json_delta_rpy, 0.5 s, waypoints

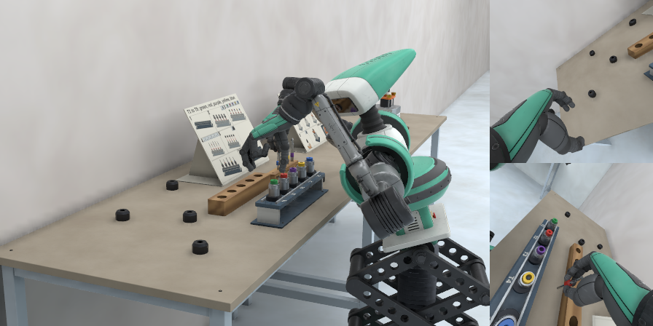R 423 -174 968, 0 0 -100, 45 89 0, 5, tips 16 36 124, 23 57 125, 6 55 125, -10 42 56, -22 42 51. L 362 425 1059, 0 -1 -100, -100 9 0, 60, tips 15 -9 124, 24 -84 125, 7 -84 125, -10 -41 66, -22 -39 60. Base. Camera 86 2038 1473, 19 -95 -24, -98 -20 0

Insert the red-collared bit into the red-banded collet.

{"right": {"position": {"x": -29.0, "y": 112.6, "z": 23.6}, "rotation": {"roll": 0.1, "pitch": 0.1, "yaw": 21.2}, "grip": 0.00, "thumb": {"thumb_x": 0.8, "thumb_y": 9.8, "thumb_z": -3.3}, "index": {"index_x": -1.1, "index_y": -5.5, "index_z": -1.9}, "middle": {"middle_x": -0.1, "middle_y": -4.2, "middle_z": -2.0}, "ring": {"ring_x": -0.3, "ring_y": 0.0, "ring_z": 0.1}, "little": {"little_x": 0.1, "little_y": -0.1, "little_z": -0.7}}, "left": {"position": {"x": -0.1, "y": 0.0, "z": 0.1}, "thumb": {"thumb_x": 0.1, "thumb_y": -0.3, "thumb_z": 0.0}, "index": {"index_x": 0.0, "index_y": -0.2, "index_z": 0.0}, "middle": {"middle_x": 0.0, "middle_y": -0.2, "middle_z": 0.0}, "little": {"little_x": 0.3, "little_y": 0.1, "little_z": 0.0}}}
